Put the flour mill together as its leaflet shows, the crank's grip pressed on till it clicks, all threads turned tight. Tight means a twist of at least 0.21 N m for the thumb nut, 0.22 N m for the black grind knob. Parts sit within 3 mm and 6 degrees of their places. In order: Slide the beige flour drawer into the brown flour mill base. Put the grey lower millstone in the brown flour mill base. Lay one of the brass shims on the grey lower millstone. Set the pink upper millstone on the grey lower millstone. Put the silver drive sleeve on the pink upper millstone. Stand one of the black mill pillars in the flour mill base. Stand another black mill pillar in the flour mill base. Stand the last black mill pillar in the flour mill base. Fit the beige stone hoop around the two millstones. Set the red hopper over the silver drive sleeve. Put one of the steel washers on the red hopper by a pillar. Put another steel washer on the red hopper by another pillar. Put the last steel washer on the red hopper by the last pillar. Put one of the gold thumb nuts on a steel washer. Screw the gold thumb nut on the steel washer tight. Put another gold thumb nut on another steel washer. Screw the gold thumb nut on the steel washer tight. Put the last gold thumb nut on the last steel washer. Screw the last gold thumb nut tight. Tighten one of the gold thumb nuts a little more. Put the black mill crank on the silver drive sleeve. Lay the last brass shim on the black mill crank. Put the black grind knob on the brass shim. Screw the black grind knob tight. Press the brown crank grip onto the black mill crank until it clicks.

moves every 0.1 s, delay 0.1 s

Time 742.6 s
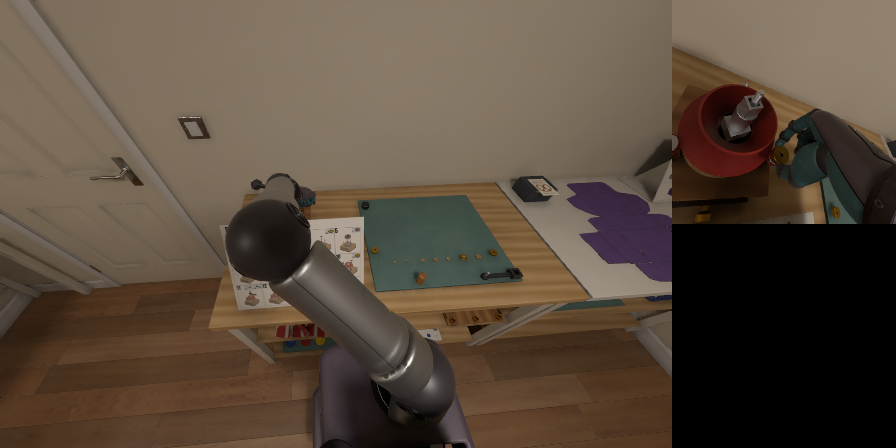C550 R463649394499600501529500596010t508529624i522563625m507545569r490541562l478541556e477554291

Rt509513496
Rt503499500i498502500
Rt502496500i499505500
Rt500496500
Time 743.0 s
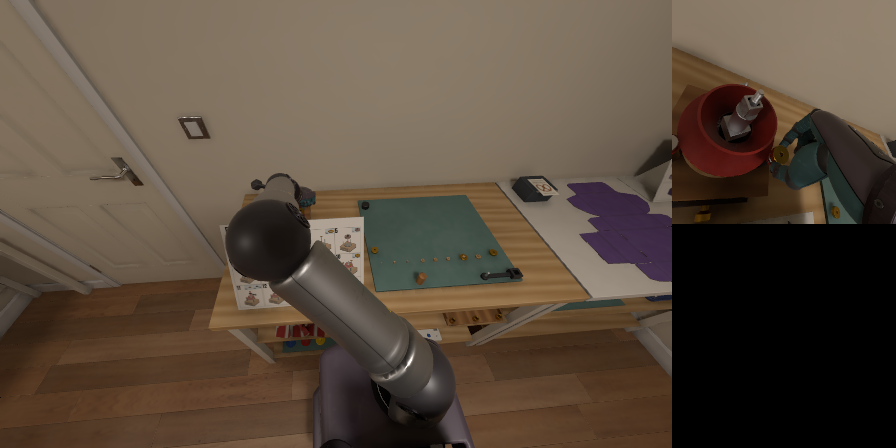C550 R463649394500600501529500596013t516527624i515565625m507545569r490541562l478541556e477554290

Rt494497500i505502500
Rt487502500i512498500
Rt483506500i516494500
Rt487509500i513492500
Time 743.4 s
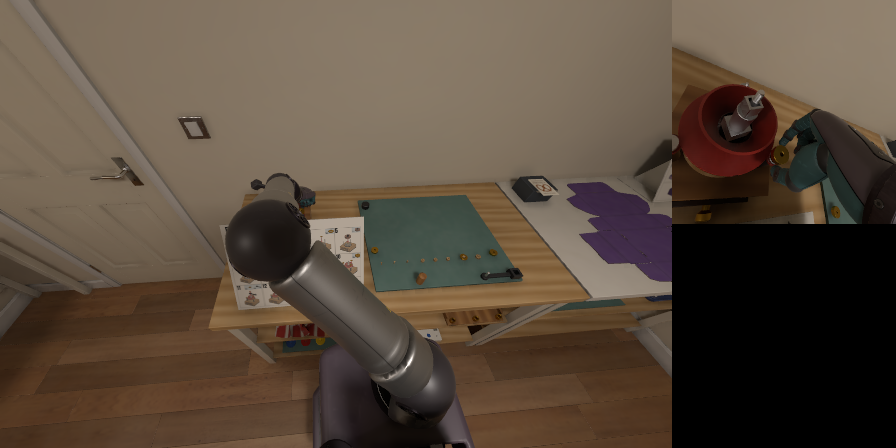C550 R463649394499600501529500596017t508524624i523568626m507545569r490541562l478541556e477554291

Rt496510499i505491499
Rt505512499i497489498
Rt509513498i492487496
Rt511508499i493491497
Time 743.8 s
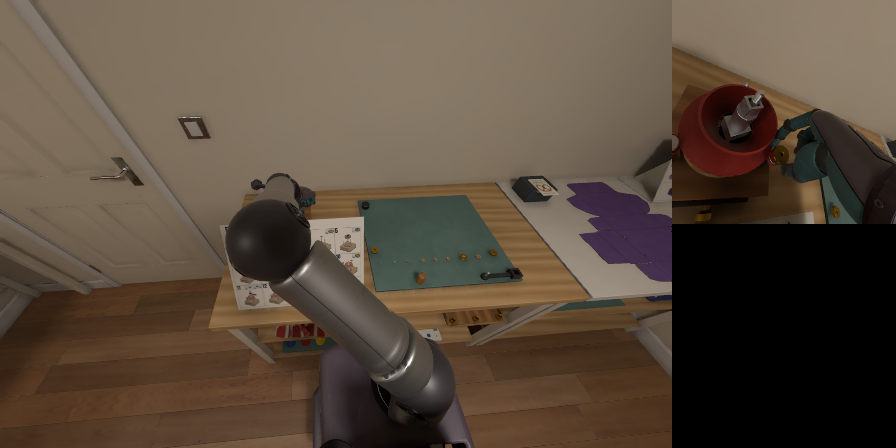C550 R463649394500600501529500596003t500534624i531558625m507545569r490541562l478541556e477554291

hold
Rt511506499i494492497
Rt512508498i494492496
Rt512508497i493492496
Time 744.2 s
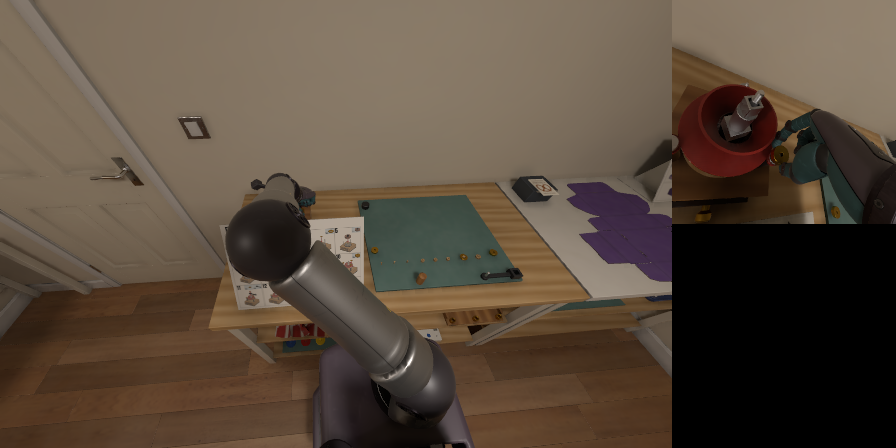C550 R463649394499600501529500596005t503532624i528559625m507545569r490541562l478541556e477554291

Rt513510497i493491496
Rt512511496i493490496
Rt511512496i495489496
Ri497488496
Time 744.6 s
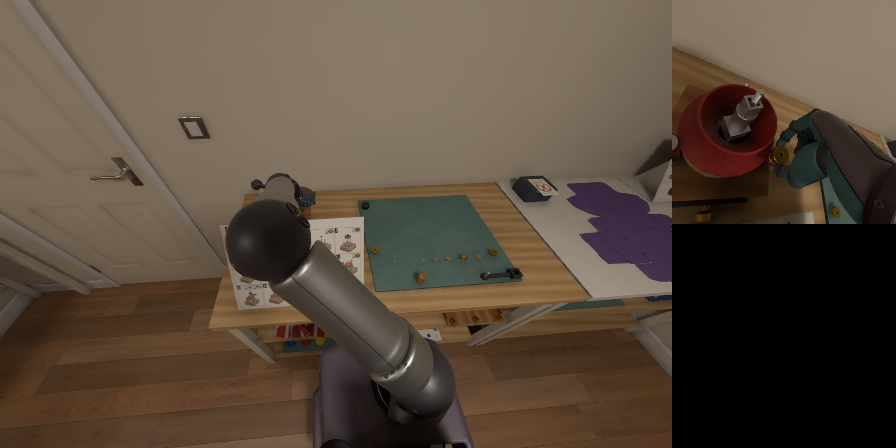C550 R463649394500600501529500596011t511528624i520564625m507545569r490541562l478541556e477554291

R501499499t503499500i497501500
Rt502497500i498504500
Rt501495500i499505500
Rt497497500i503503500
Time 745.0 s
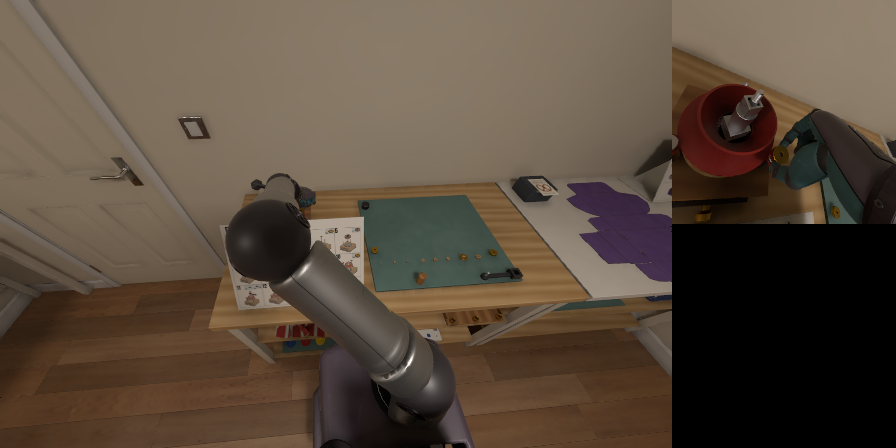C550 R463649394500600501529500596014t516526624i515566625m507545569r490541562l478541556e477554291

Rt489500500i509500500
Rt484505500i515496500
Rt484508500i514493500
Rt492509500i508492500
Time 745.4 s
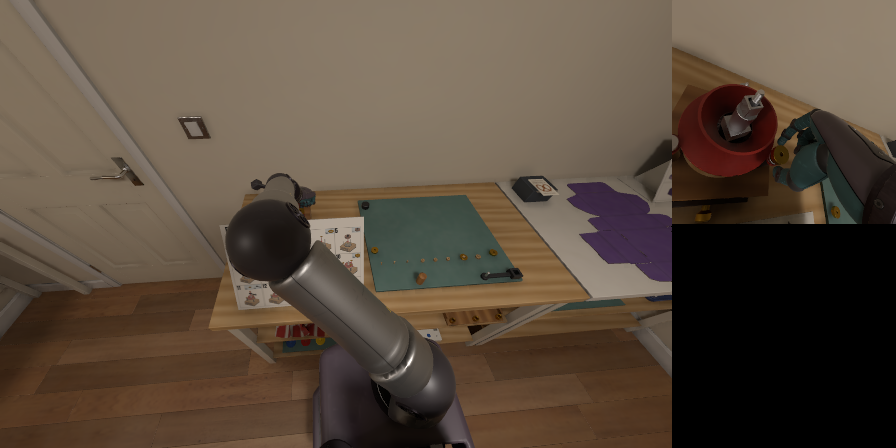C550 R463649394499600501529500596017t507525624i524568625m507545569r490541562l478541556e477554291

Rt501511499i499490498
Rt509513499i494487497
Rt510512498i493488496
Rt511507499i494491497
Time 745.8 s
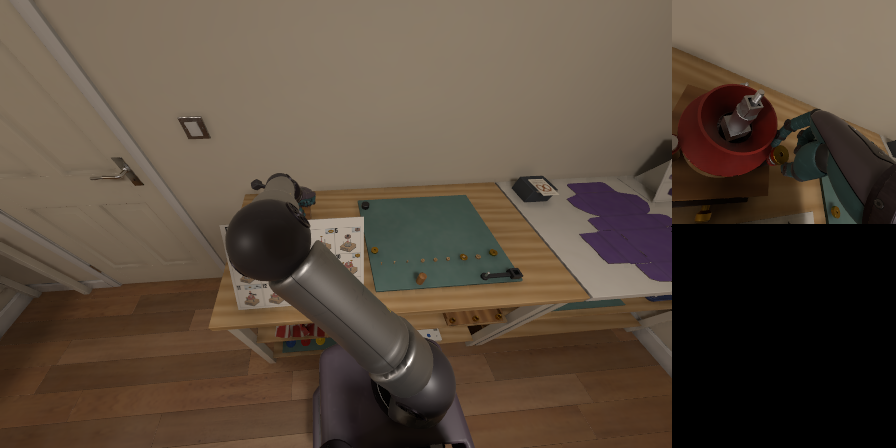C550 R463649394500600501529500596003t500534624i530559625m507545569r490541562l478541556e477554291

Rt511507499
Rt512507498i494491496
Rt512508498i493491496
Rt513509497i492491496
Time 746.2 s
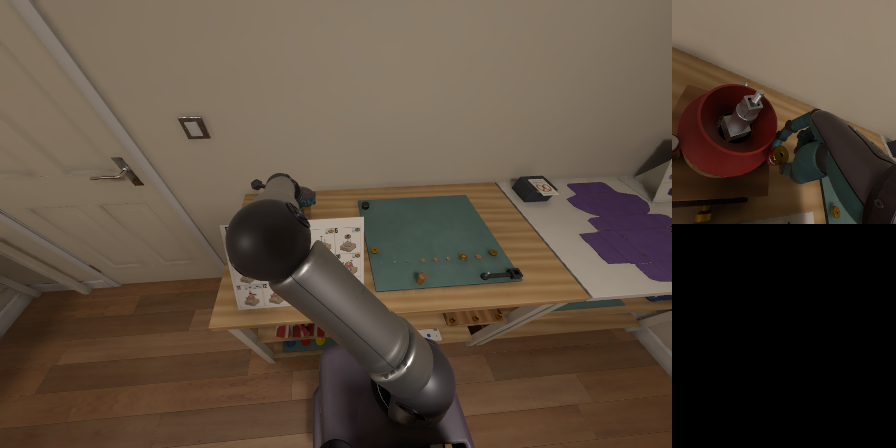C550 R463649394499600501529500596005t503532624i528560625m507545569r490541562l478541556e477554291

Rt513510497i492490496
Rt513511496i494489496
Rt511513496i496488496
Rt509514496
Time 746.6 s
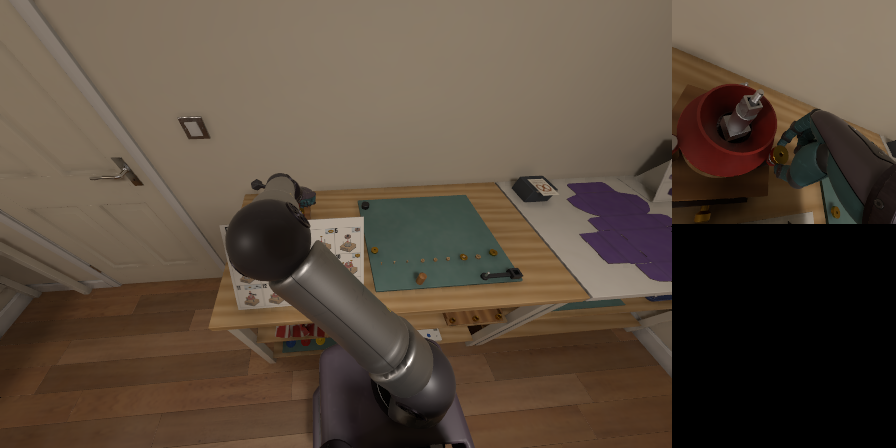C550 R463649394500600501529500596012t511528624i518564625m507545569r490541562l478541556e477554291

Rt503498500i498503500
Rt502496500i499505500
Rt499496500i501505500
Rt493498500i507502500
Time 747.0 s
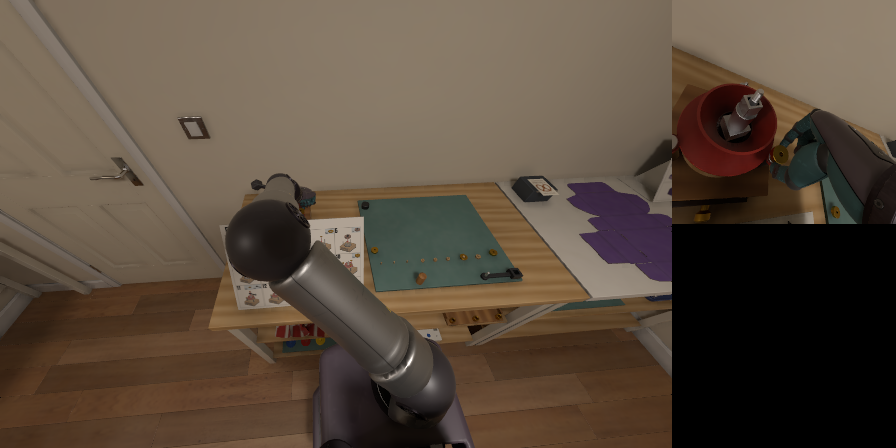C550 R463649394500600501529499596015t516526624i515567625m507545569r490541562l478541556e477554291

Rt486502500i513497500
Rt483507500i515493500
Rt488509499i511492499
Rt498510499i503491499
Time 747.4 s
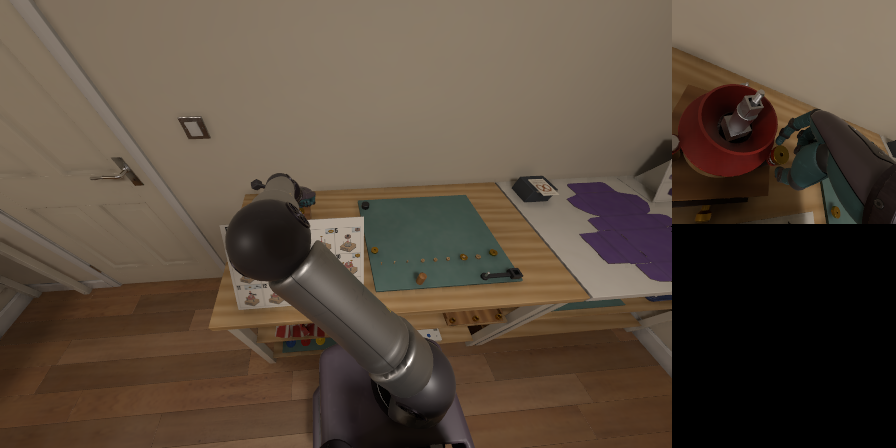C550 R463649394499600501529500596015t504526625i527566626m507545569r490541562l478541556e477554291

Rt507512499i496488498
Rt510512499i493487497
Rt510507500i494491498
Rt510507499i494492497
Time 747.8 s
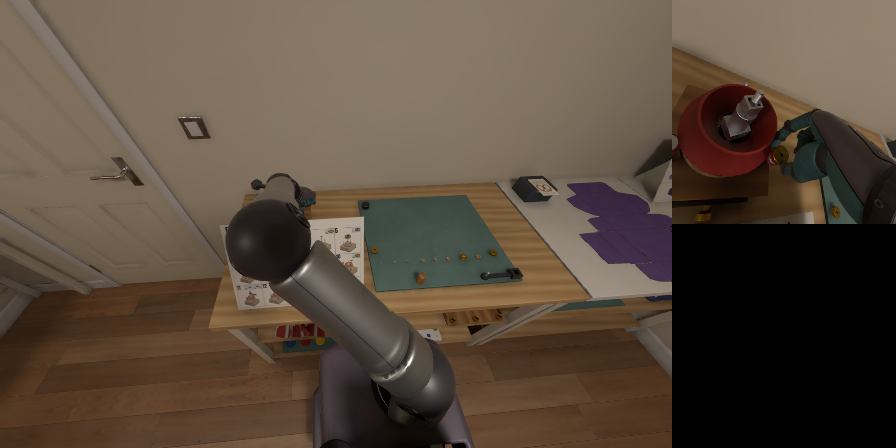C550 R463649394499600501529500596002t501534624i530558625m507545569r490541562l478541556e477554291

Rt511507498i494492496
Rt512507498i493492496
Rt513508497i493492496
Rt513509497i493491496
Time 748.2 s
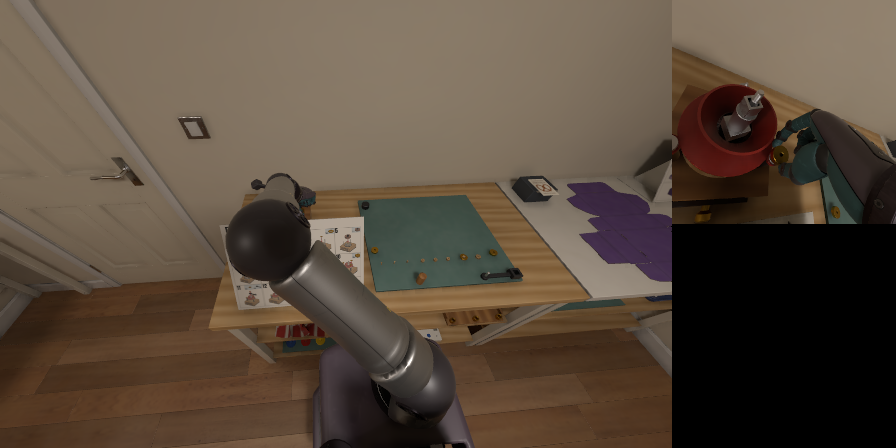C550 R463649394499600501529500596007t505531624i526561625m507545569r490541562l478541556e477554291

Rt512511496i493490496
Rt511512496
hold
Rt504499500i498501500
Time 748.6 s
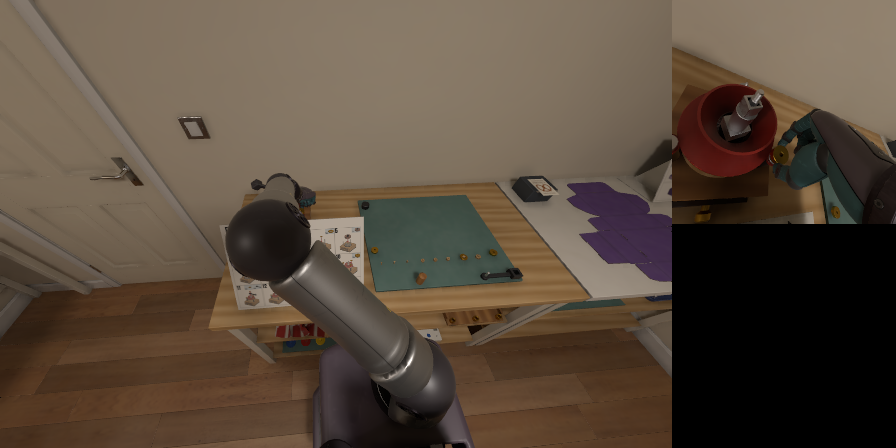C550 R463649394500600501529500596012t513528624i517564625m507545569r490541562l478541556e477554291

Rt502496500i498504500
Rt501496500i499505500
Rt495497500i503503500
Rt488501500i510500500
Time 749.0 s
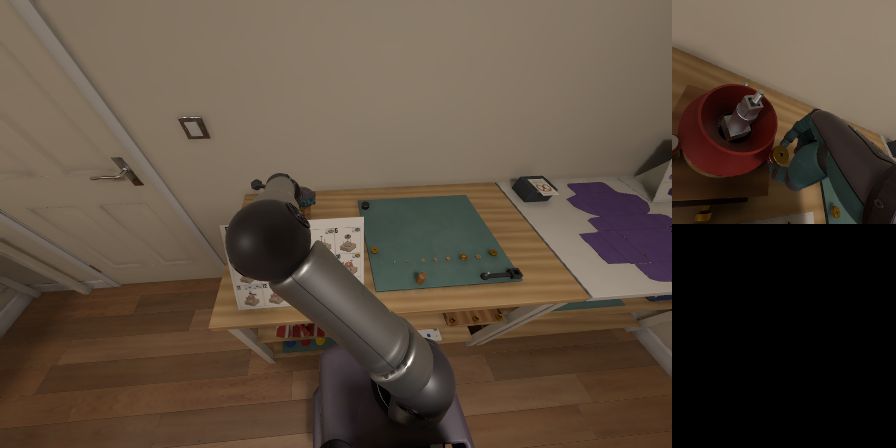C550 R463649394499600501529500596018t517524624i515568625m507545569r490541562l478541556e477554291

Rt483506500i515495500
Rt485508500i514492500
Rt494509499i507491499
Rt503511499i498489498
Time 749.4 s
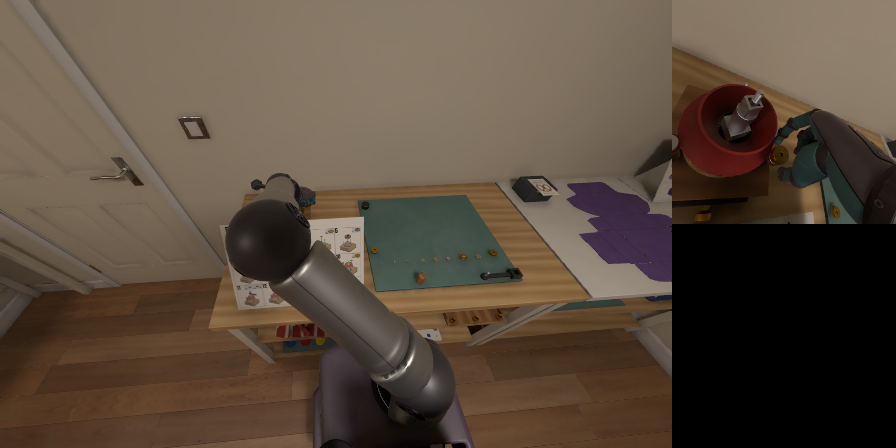C550 R463649394499600501529500596012t500528624i530565626m507545569r490541562l478541556e477554291

Rt510513499i493487497
Rt511508500
Ri494491497
Rt512507499
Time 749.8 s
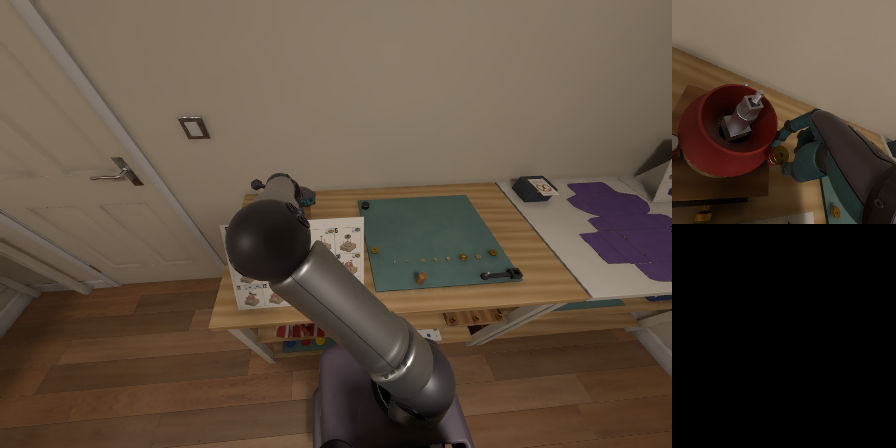C550 R463649394499600501529500596002t501534624i530558625m507545569r490541562l478541556e477554291

Rt512507498i493492496
Rt512508497i492492496
Rt512509497i492491496
Rt512511496i493490496
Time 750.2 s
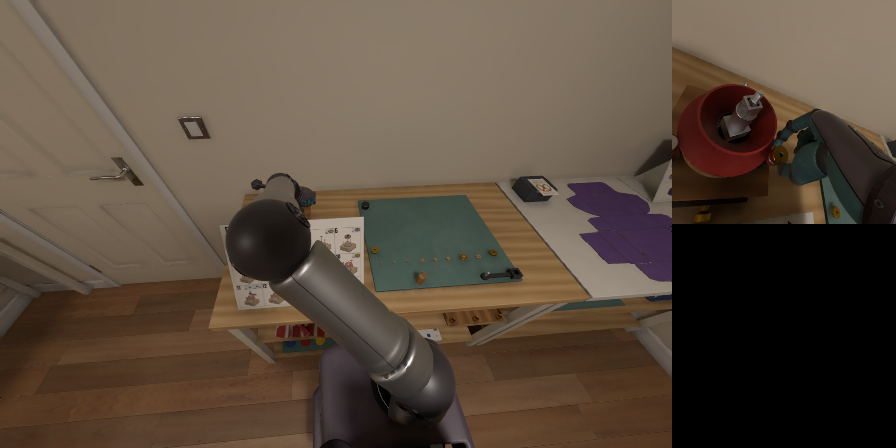C550 R463649394499600501529500596008t506530624i525562626m507545569r490541562l478541556e477554291

Rt511512496i495489496
Rt510513496i497488496
Rt504500500i497501500
Rt502497500i498503500
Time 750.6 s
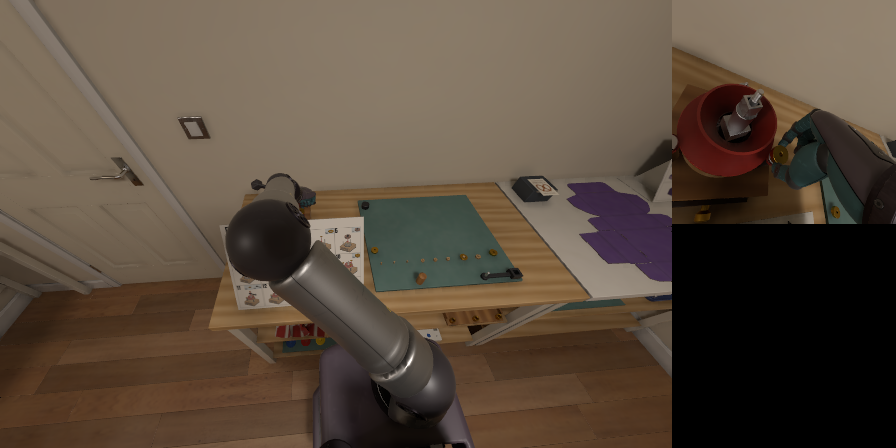C550 R463649394500600501529500596012t515528624i516564625m507545569r490541562l478541556e477554291

Rt501495500i498505500
Rt498496499i501504499
Rt491499500i508501500
Rt485504500i514496500
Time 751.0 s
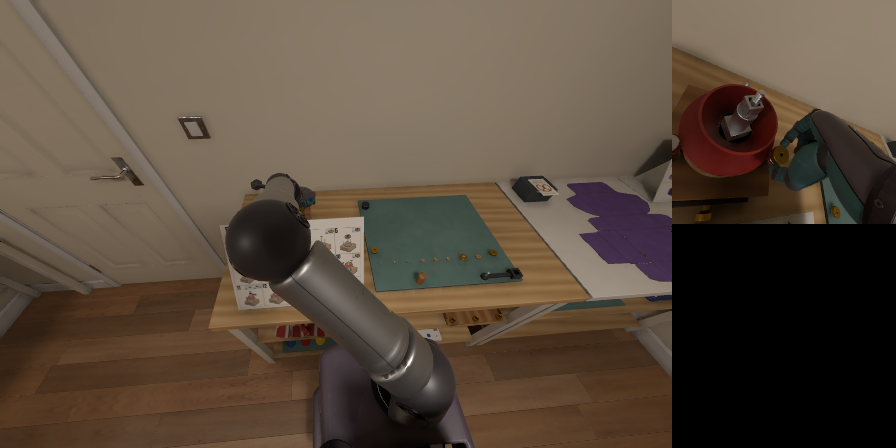C550 R463649394499600501529500596018t516524624i515569625m507545569r490541562l478541556e477554291

Rt484508500i516493500
Rt490509500i510492500
Rt499510500i501490499
Rt507512499i494488497
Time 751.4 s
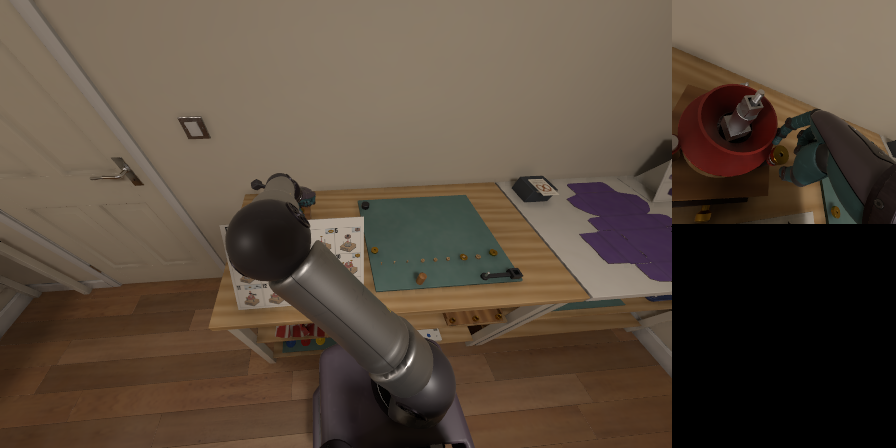C550 R463649394500600501529500596010t499529624i532563625m507545569r490541562l478541556e477554291

Rt510513498i492487496
Rt511507499i494491497
Rt511507499
Rt512507498i494492496
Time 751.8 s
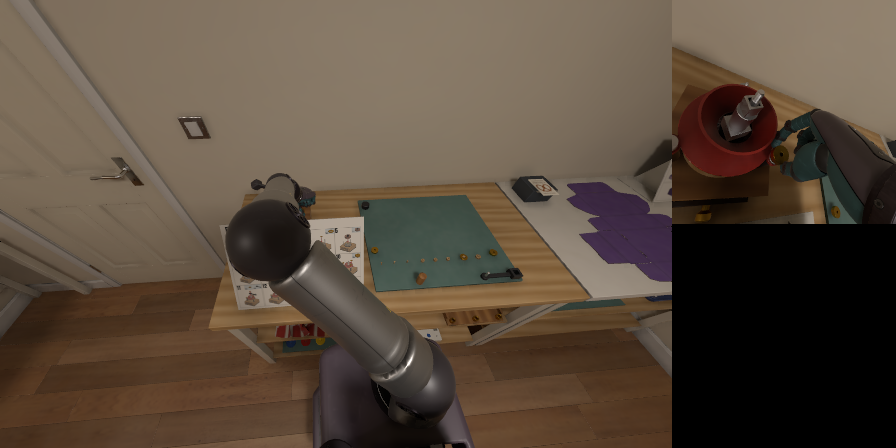C550 R463649394499600501529500596003t501534624i529559625m507545569r490541562l478541556e477554291

Rt512508498i493492496
Rt512509497i492491496
Rt513510497i493490496
Rt513511496i494489496
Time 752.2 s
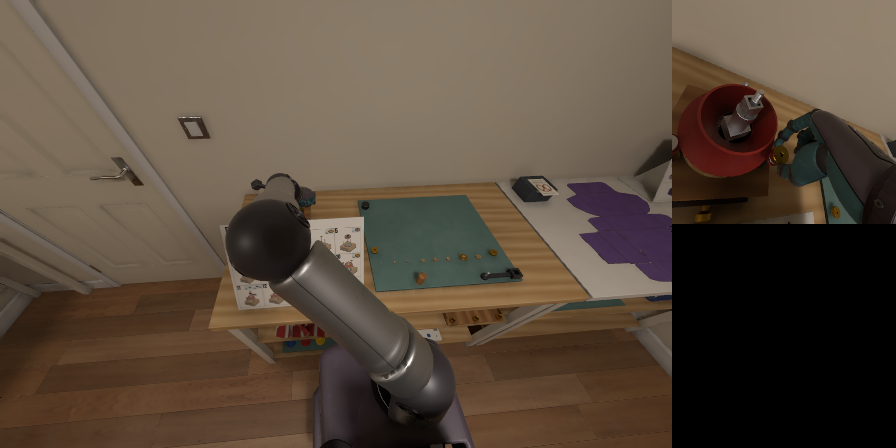C550 R463649394499600501529500596009t506530624i524562625m507545569r490541562l478541556e477554291

Ri496488496
Rt510514496
R500499499t504499500i498502500
Rt502496500i498505500
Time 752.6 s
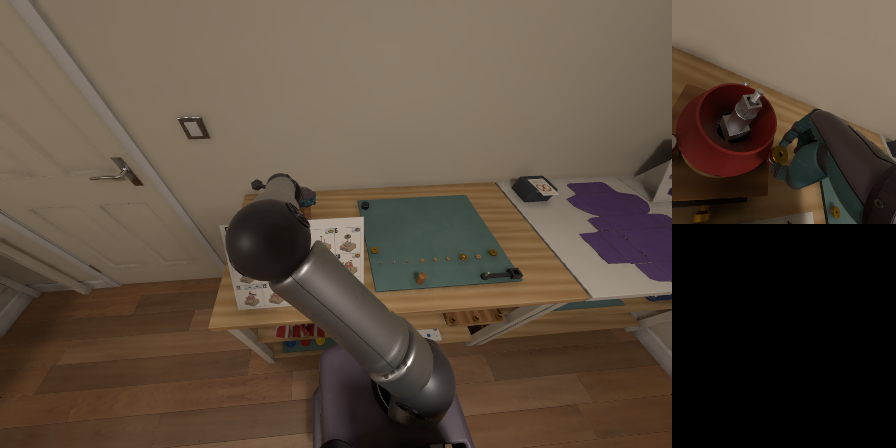C550 R463649394500600501529500596012t515527624i516564625m507545569r490541562l478541556e477554291

Ri499505500
Rt495498500i505502500
Rt487502500i512498500
Rt483506500i516494500
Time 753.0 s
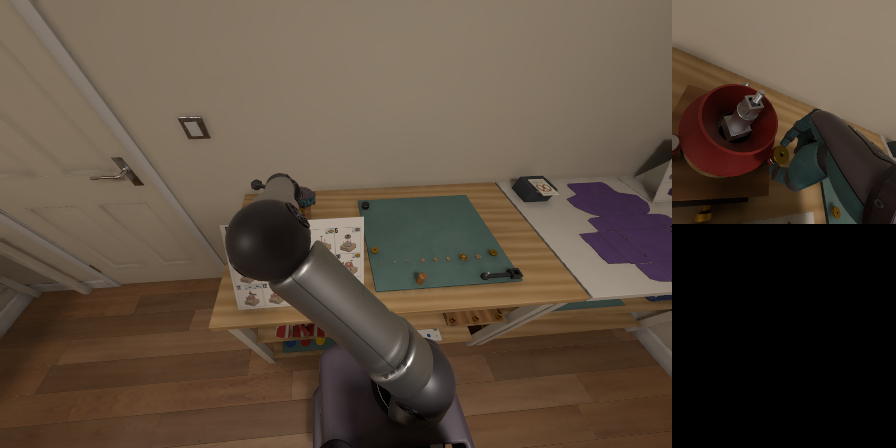C550 R463649394499600501529500596018t516524624i516569625m507545569r490541562l478541556e477554291

Rt486509500i512492500
Rt495509499i504491499
Rt505512499i497489498
Rt510513498i493487496
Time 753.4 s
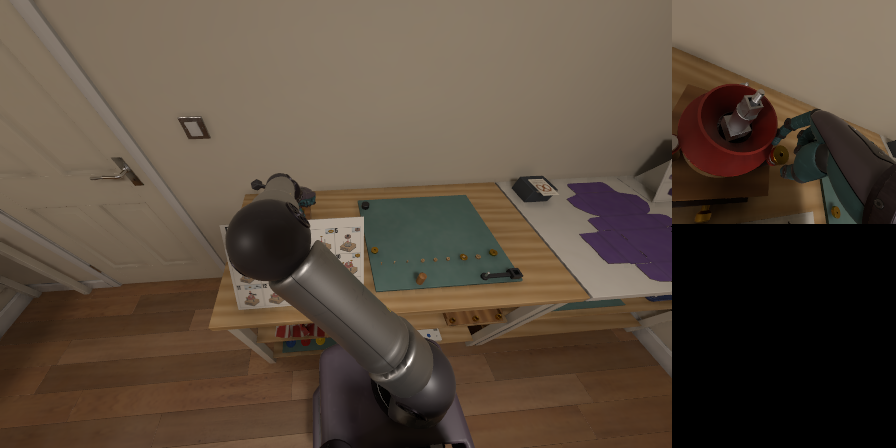C550 R463649394499600501529500596007t498531624i532561625m507545569r490541562l478541556e477554291

Rt511507499i494491497
hold
Rt511506499i494492497
Rt511507498i493492496
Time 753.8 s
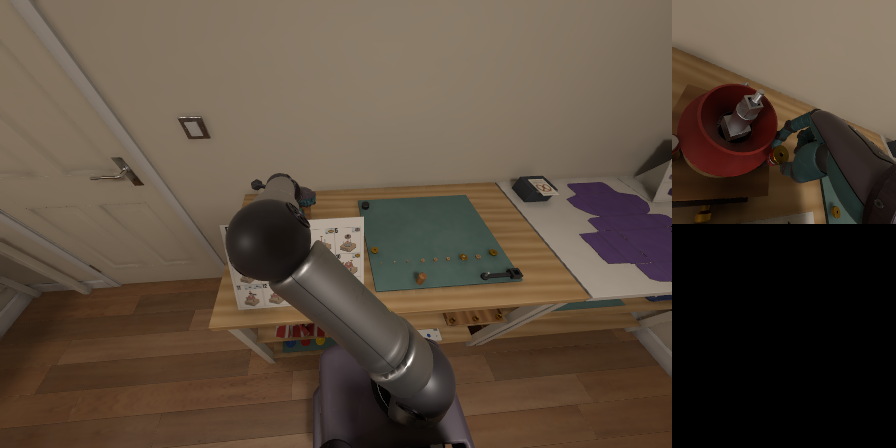C550 R463649394499600501529500596003t502534624i529559625m507545569r490541562l478541556e477554291

Rt512508497i492492496
Rt513509497i493491496
Rt513511496i494490496
Rt511512496i495489496
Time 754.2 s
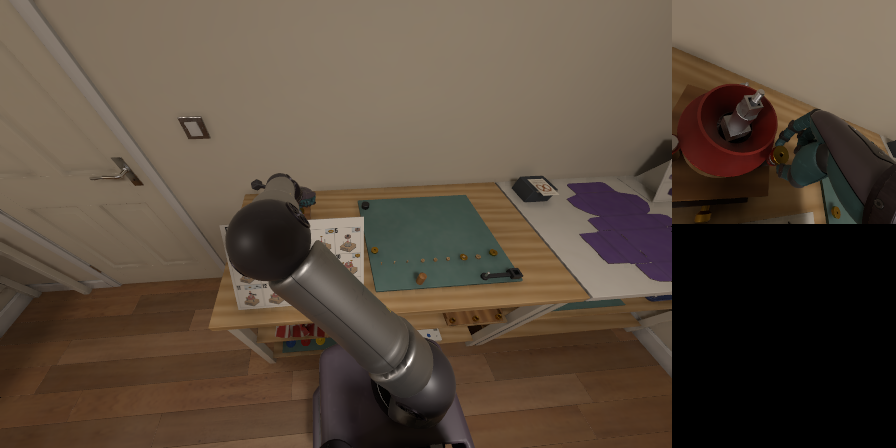C550 R463649394499600501529500596010t508529624i522563625m507545569r490541562l478541556e477554291

Rt509513496
Rt504500500i497501500
Rt502497500i499504500
Rt501496500i499505500
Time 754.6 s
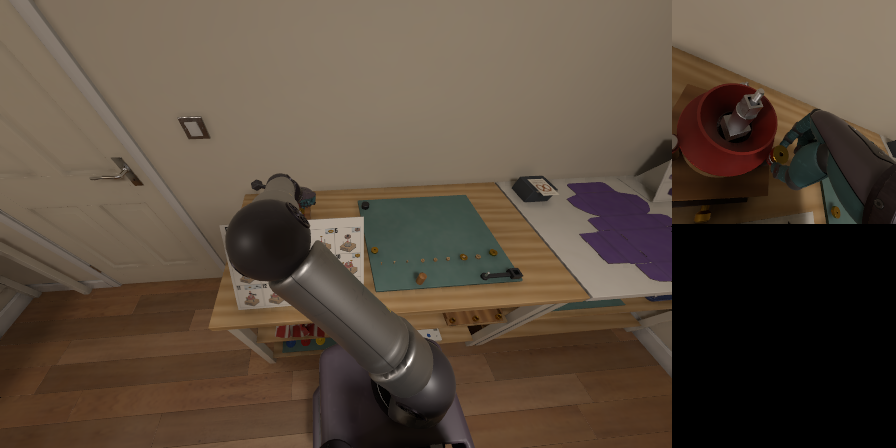C550 R463649394500600501529500596013t515527624i515565625m507545569r490541562l478541556e477554291

Rt497497500i503503500
Rt490500500i509500500
Rt484504500i515496500
Rt484508500i515493500
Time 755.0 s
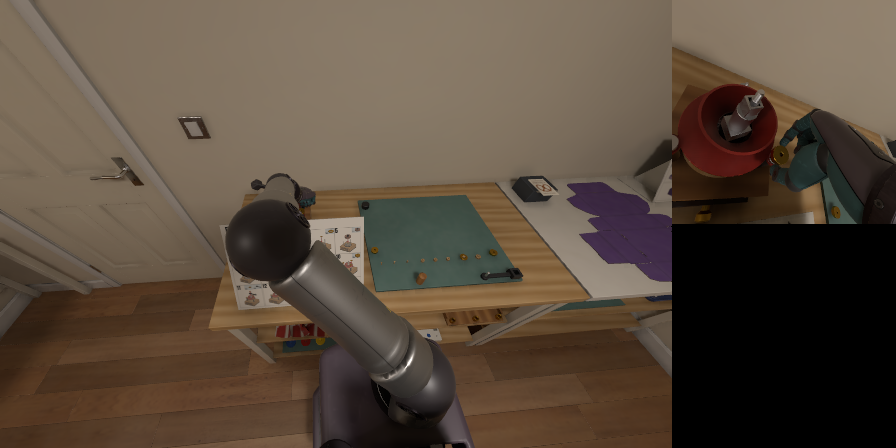C550 R463649394499600501529500596018t510524624i521568625m507545569r490541562l478541556e477554291

Rt492509500i508492500
Rt502511499i500490498
Rt509513499i493487497
Rt510512498i493488496
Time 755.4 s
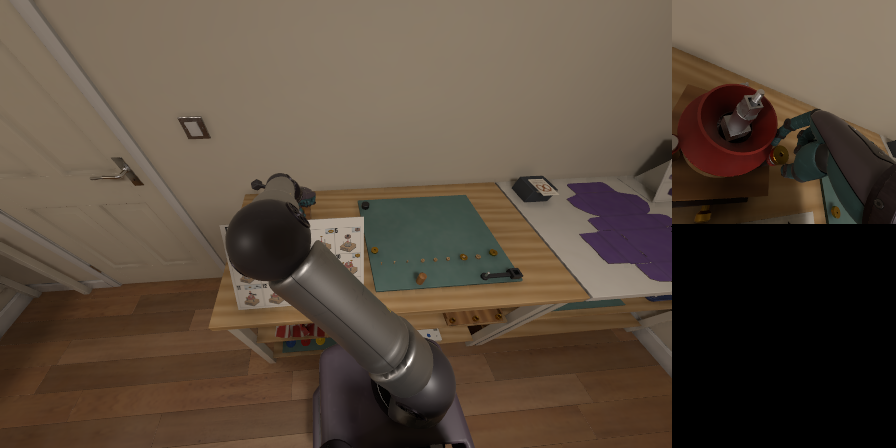C550 R463649394499600501529500596005t499533624i531560625m507545569r490541562l478541556e477554291

Rt511507499i494491497
Ri494491497
Rt512507498i493492496
Rt512508497i493491496
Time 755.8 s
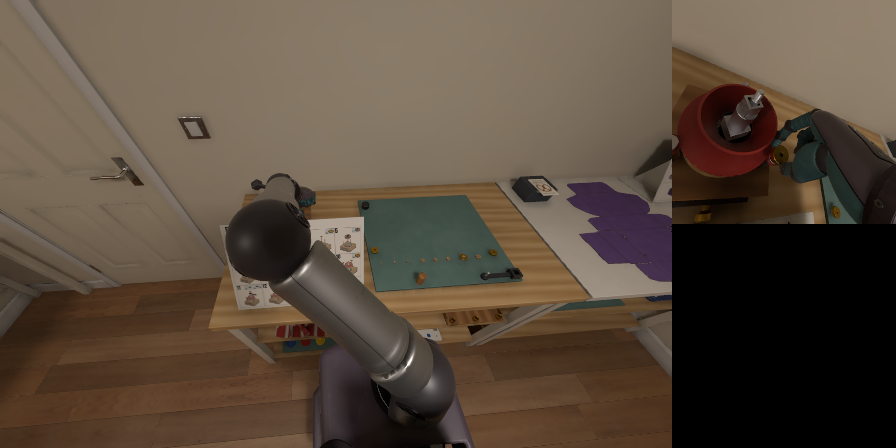C550 R463649394499600501529500596004t503533624i529559625m507545569r490541562l478541556e477554291

Rt513509497i493491496
Ri493490496
Rt512512496i494489496
Ri496488496
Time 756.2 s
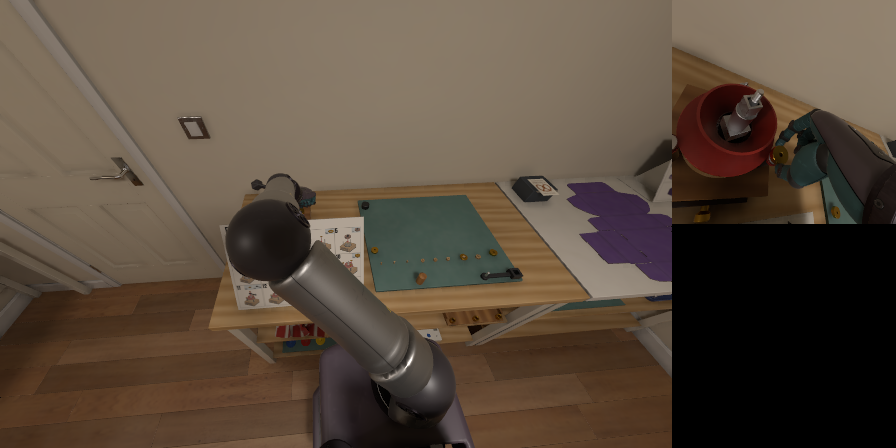C550 R463649394500600501529500596011t510529624i521563625m507545569r490541562l478541556e477554291

hold
Rt503498500i498503500
Rt502495500i499505500
Rt499496500i500505500
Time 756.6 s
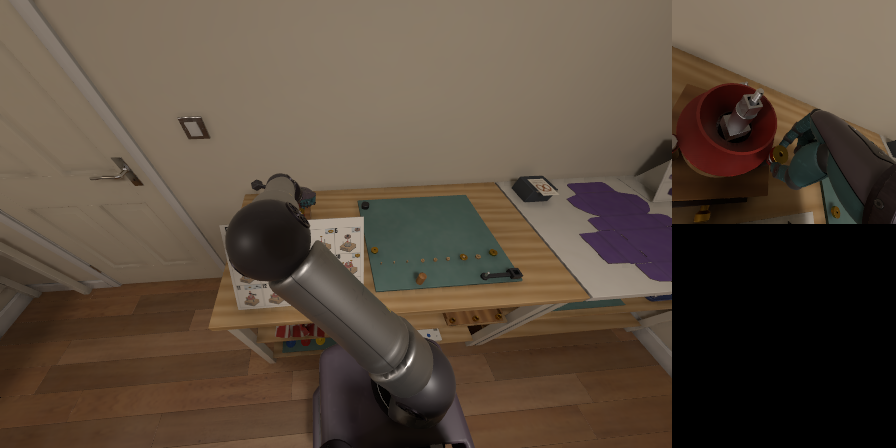C550 R463649394500600501529500596013t516527624i515565625m507545569r490541562l478541556e477554291

Rt492498500i506502500
Rt486503500i513498500
Rt483507500i516493500
Rt488509500i511492500
